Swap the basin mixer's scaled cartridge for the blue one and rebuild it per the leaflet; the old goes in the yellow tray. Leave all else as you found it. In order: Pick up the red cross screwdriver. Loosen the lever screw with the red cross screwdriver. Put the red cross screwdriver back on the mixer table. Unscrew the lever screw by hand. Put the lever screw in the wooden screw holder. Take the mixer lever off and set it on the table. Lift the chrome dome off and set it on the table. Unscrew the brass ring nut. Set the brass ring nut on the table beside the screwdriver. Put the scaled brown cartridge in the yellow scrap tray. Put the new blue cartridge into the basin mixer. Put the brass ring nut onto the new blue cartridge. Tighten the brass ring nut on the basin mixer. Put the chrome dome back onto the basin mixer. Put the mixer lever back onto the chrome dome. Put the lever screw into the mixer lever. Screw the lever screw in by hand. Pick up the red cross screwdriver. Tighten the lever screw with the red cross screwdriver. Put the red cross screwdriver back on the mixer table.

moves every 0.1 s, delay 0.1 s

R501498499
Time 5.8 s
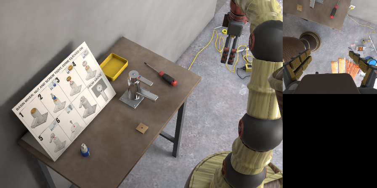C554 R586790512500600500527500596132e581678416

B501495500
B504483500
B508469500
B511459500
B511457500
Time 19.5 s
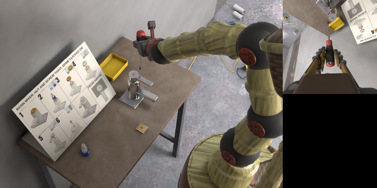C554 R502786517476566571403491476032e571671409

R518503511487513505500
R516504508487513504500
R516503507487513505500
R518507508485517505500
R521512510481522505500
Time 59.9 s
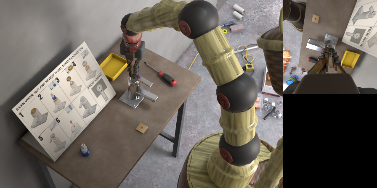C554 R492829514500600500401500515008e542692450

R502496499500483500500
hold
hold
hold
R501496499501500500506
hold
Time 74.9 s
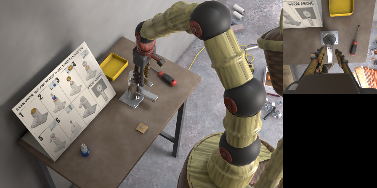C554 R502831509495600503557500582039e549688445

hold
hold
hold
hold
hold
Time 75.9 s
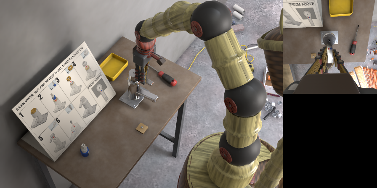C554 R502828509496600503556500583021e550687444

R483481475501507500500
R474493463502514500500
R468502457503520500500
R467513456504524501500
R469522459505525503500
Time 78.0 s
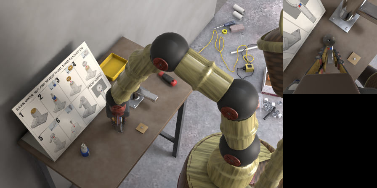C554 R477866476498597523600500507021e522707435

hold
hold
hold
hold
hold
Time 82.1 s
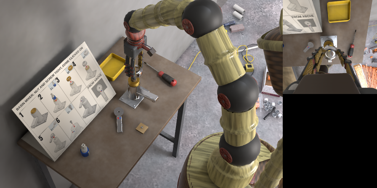C554 R496825516500600501560500580055e545689449

R557514502500529499500
R552528501500532499500
R542539501501533499500
R532550500500533499500
R523555501501532499500
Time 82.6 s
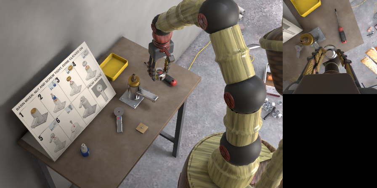C554 R521834517499600500590501543055e554690452

R515556500501529499500
R509554499501524500500
R504544499501516500500
R502534499
R500521499501502500500
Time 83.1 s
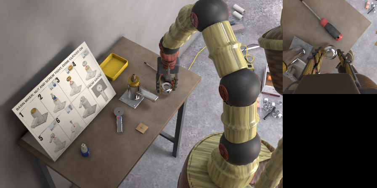C554 R529861518500600499600500499055e552703466

R500513498
R500504499
hold
hold
R500501499500500500512
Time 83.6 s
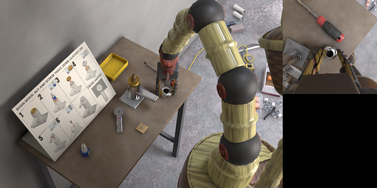C554 R529868518500600500600500497055e550707470

hold
hold
hold
R501498499
hold
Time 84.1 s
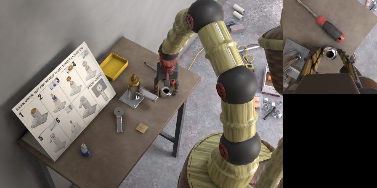C554 R528868518500600500600500497067e550708470

hold
hold
hold
R500491499
R500481498
R500465499500505501500
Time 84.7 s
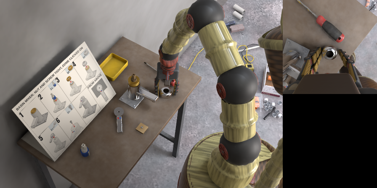C554 R528868518500600500600500497067e550707470

R499453498500512501500
R496444499500528500500
R492444498500542500500
R485446499500552500500
R478451498499555500500
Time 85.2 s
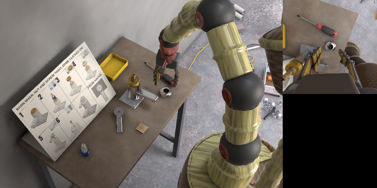C554 R527846518500600501593501463067e554694457

R470456497499556500500
R462464497499555500500
R455473497499555500500
R452483496499554501500
R452493496500546501500
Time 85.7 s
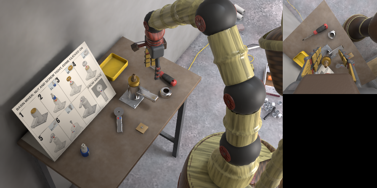C554 R511826517501600500524500403067e551688449

R456502496500534501500
R469514497500520501500
R485524498500509501500
R496532498
R500532499500500501472
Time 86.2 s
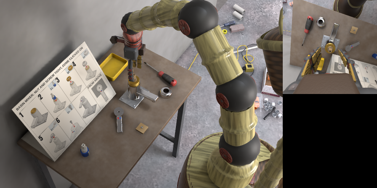C554 R492830516501600500472500404067e541693452

R501525498
R501515499
R501505499
hold
hold
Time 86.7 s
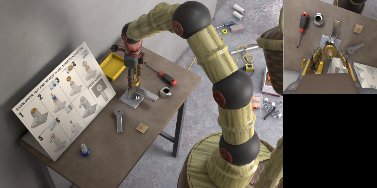C554 R492842515500600500472500404060e538698456

hold
hold
hold
hold
R501498499501477500500
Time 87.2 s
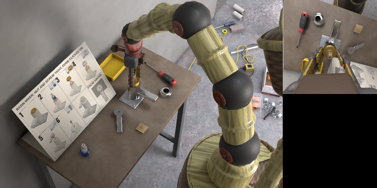C554 R492842515500600500472500404049e538698456

R501498499501454500500
R501498499501440500500
R501498499501440500500
R501498499501440500500
R501498499501440500500
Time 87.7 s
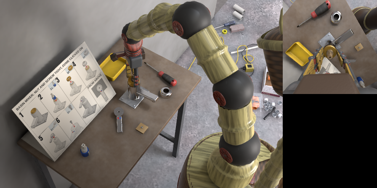C554 R492841515500600500542500409049e538698456

R501498498501439500500
R501498498501439500500
R501498498501440500500
R501498498500440501500
R501498498500440500500
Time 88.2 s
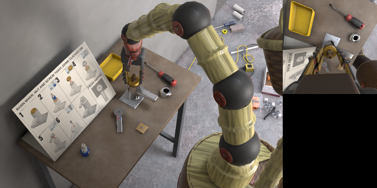C554 R492841515500600500600500490049e538698456

R501498499500440500500
R502498499500440500500
R502498499500440500500
R502498499500440500500
R502498499500440500500
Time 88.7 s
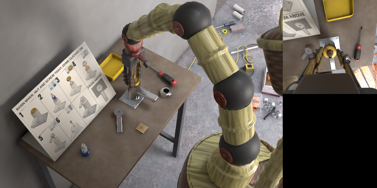C554 R492841515500600501559500581049e538698455

R502498499500439499500
R502498499500439499500
R502498499500440499500
R502498499500440499500
R502498499500440499500
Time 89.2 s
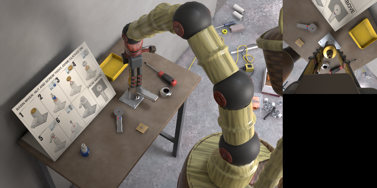C554 R492841515500600500459500591049e539698456

R502498499501440500500
R501498499501440500500
R501498499501443500510
R501498499501462500508
hold
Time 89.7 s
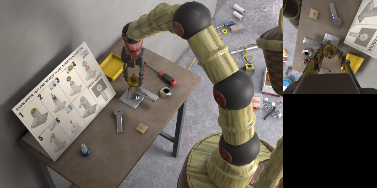C554 R492841515500600500401500512049e539698456

Re495500505
hold
R501498499
R501498499500504500500
R501498499500523500500
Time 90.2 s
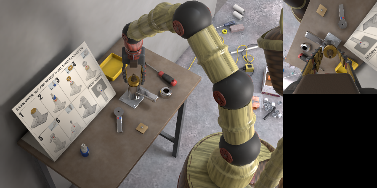C554 R492841516500600500400500499057e538698456

R501498499500544500500
R501498498500557500500
R501498498500560500500
R501498498500561500500
R501498499500561500500
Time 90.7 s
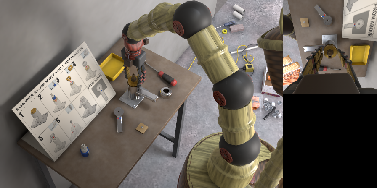C554 R492841515500600500423500564057e538698456

R501498499500560500500
R501498498500560500500
R500498498500560500500
R500498498500560500500
R500499499500560500500
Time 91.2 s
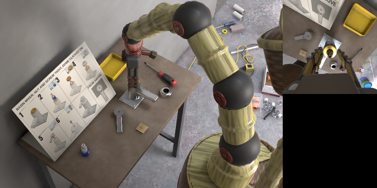C554 R492841515500600500517500599057e538698456

R501499499500560501500
R501498499500560501500
R501498498500560500500
R501498498500560500500
R500498498500560500500
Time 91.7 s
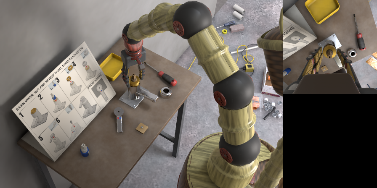C554 R492841515500600500594500535057e538698456

R500498499500560500500
R500498499500560500500
R501499499500560500500
R501498499500560501500
R501498499500560501500
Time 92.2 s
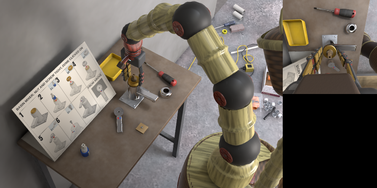C554 R492841515500600500577500437057e538698456

R501498499500560500482
R501498499500560500500
R500498499500557500500
R500498499500537500500
R501498499500515500500
